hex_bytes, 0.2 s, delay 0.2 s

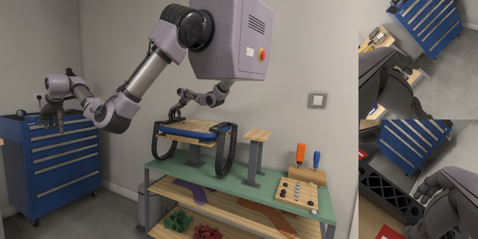R -29 256 1471, 0 100 0, -87 0 49, 49, tips 15 14 125, 23 79 126, 5 79 125, -14 79 122, -35 79 109. L -534 198 846, 0 100 0, 71 0 -70, 96, tips 15 12 123, 26 -105 124, 5 -106 125, -16 -106 122, -40 -102 103. Base. Camera 1263, 0 17 99, 100 -2 0

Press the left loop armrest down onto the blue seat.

8047CB7DE800800800833800800800800800800800800800800800800800800800800800800800800800000800800800800800800800800800800800800800800800800800800
